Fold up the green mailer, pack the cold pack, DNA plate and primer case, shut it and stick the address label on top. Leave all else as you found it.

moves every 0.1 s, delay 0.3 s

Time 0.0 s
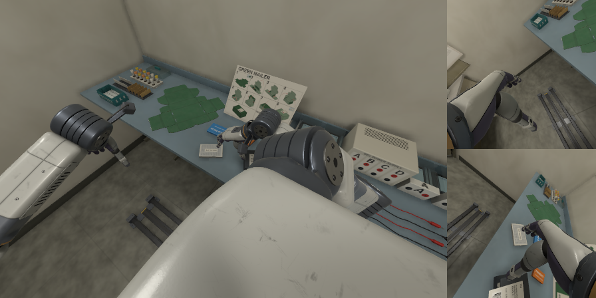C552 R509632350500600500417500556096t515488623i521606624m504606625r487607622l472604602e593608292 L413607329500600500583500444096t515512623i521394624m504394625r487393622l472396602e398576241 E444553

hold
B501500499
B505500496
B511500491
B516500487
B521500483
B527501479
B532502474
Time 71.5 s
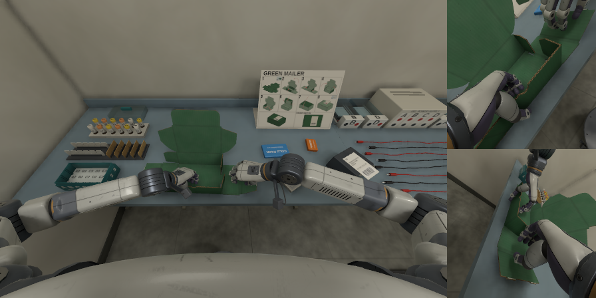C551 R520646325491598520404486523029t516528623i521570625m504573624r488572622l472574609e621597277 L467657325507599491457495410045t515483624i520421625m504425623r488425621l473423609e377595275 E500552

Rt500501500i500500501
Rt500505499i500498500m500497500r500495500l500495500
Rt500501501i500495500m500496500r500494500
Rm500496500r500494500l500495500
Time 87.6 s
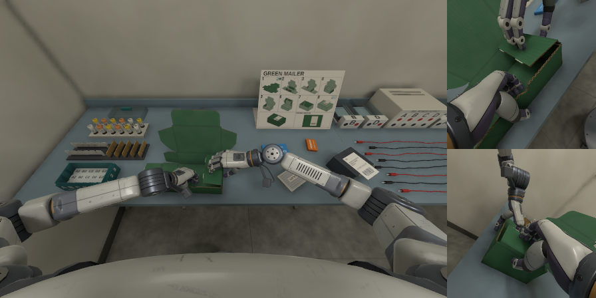C551 R497641333449586503414449505050t515515624i521580625m504580625r487579622l473582609e607607285 L467657325507599491457495410045t515483624i520421625m504425623r488425621l473423609e377595275 E500552

R493508503498500480500
R494510503498501480500t500501500i500500501m500500501r501500500l500499500
R497511503499501485500t500501500i500499500m500498500r500499500
R499511503500500490500t500503500i500497500m500495500r500497500l499497500
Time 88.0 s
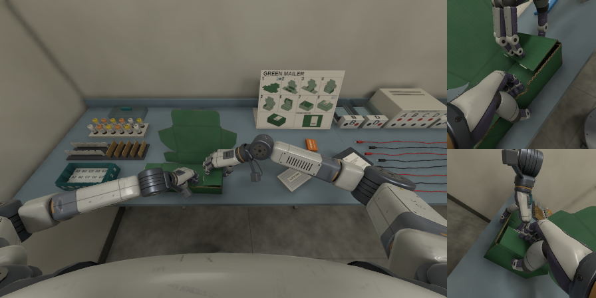C551 R495642333474597502403474505054t515513624i521581625m504583625r487581622l473584609e603599297 L467657325507599491457495410045t515483624i520421625m504425623r488425621l473423609e377595275 E500552

R501511502500500494500t501509499i500496499m500498499r500495500l499496500
R502510502500500496500t501512498i500495499m500497499r500495500l500496500
R502510502499500497500t500506500i500498500m500500499
R502511501t500505500i500496500m500497500r500497500l500497500e500499501
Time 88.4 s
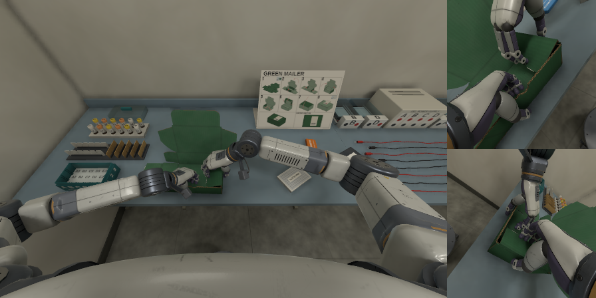C551 R494646334497600501400497506051t515514624i521579625m504581626r487580622l473582609e596596304 L467657325507599491457495410045t515483624i520421625m504425623r488425621l473423609e377595275 E500552

R503512501
R504514501t500506499m500498500
R505515501
R506516501
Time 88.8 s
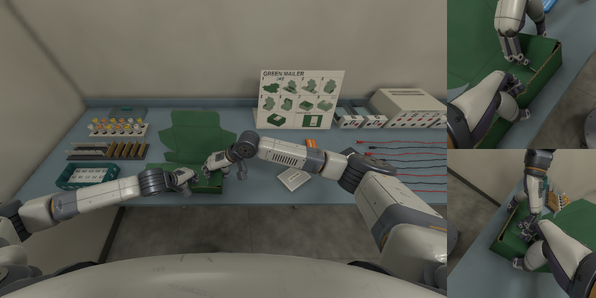C551 R495648334499600501400499506047t515517624i521578625m504580625r488576622l473577609e595595305 L467657326507599491457495410046t515483624i520421625m504425623r488424621l473423609e377595276 E500552

R507518501
R507519501
R508518501499500498500
R510518502498500499500
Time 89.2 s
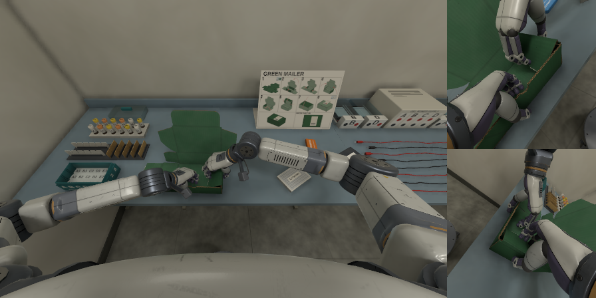C551 R495649334497600501400497506046t515518624i521579625m504581624r488576622l472577609e596596305 L467657326507599491457495410046t515483624i520420625m504424623r488424621l473423609e377595276 E500552

R511518502498500499500
R511517502498501499500m500497501r500499500
R512516502498501499500r500499500
R512516502498500498500r500499500
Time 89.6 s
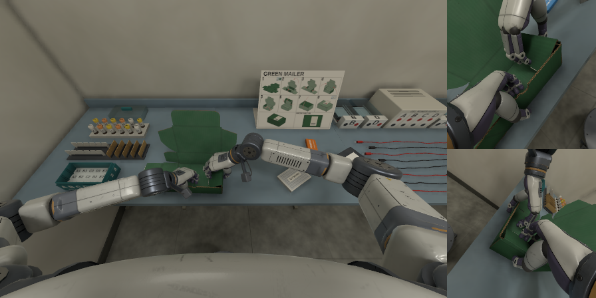C551 R496649334494600502400494505046t515519624i521580625m504582624r488577622l472577609e598596304 L467657326507599492457495410046t515483624i520420625m504424623r488424621l473423609e378595276 E500552

R511516502498500497500r500499500
hold
R509515502r500499500
Rm500493500
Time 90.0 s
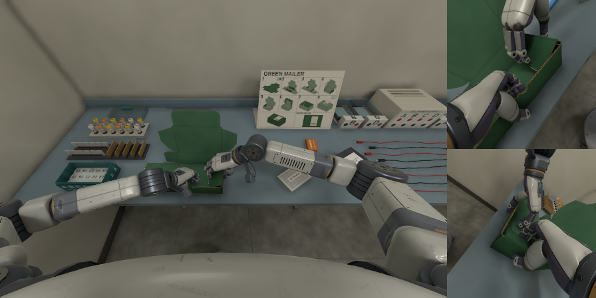C551 R497649334490599502401490505047t515522623i521583625m504585625r488581622l472577609e600597301 L467657326507599491457495410046t515483624i520420625m504424623r488424621l473423609e378595276 E500552

hold
Rr500499500
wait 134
L499508498t500501500
L499503496t500503500i501496501m500495502r500496501l500497501
L499499496t500508500i501495500m500492502r500491501l500491501
L499492497498501501500t500509500i500496500m500492501r500489500l500490500
